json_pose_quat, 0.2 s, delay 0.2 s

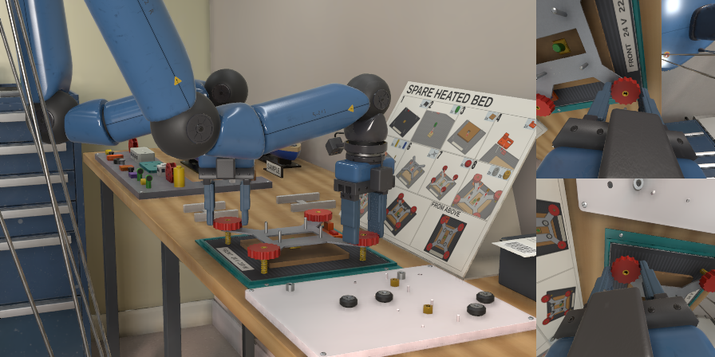R 540 -142 43, 0 1 -100, -95 -32 0, 50. L 366 37 44, 0 0 -100, -92 39 0, 50. Base. Camera -97 -1289 405, 37 91 -20, 93 -38 0
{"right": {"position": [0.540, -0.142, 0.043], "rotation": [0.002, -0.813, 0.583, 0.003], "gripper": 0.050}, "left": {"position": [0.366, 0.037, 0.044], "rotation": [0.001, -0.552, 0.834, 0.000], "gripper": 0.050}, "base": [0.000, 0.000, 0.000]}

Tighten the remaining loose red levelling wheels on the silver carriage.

{"right": {"position": [0.540, -0.142, 0.042], "rotation": [0.003, -0.504, 0.864, 0.002], "gripper": 0.040}, "left": {"position": [0.366, 0.036, 0.042], "rotation": [0.001, -0.161, 0.987, 0.000], "gripper": 0.040}}
